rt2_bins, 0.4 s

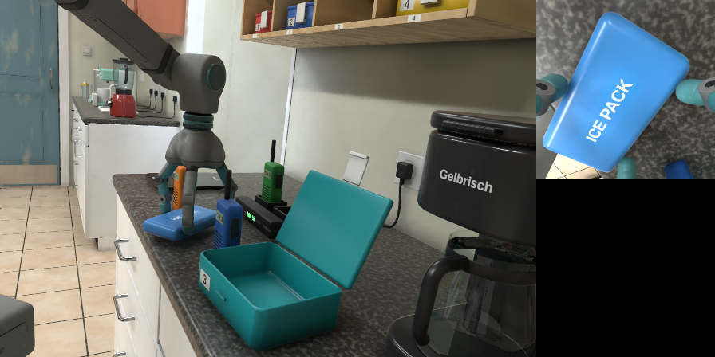R 210 551 44, 0 0 -100, 99 -17 0, 112, tips 0 -71 179, 54 33 179, -54 33 179. Camera 597 -196 330, -29 93 -23, 94 32 10

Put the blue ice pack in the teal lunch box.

0 129 128 196 127 129 139 121 128 128 128 128 128 128 128 128 128
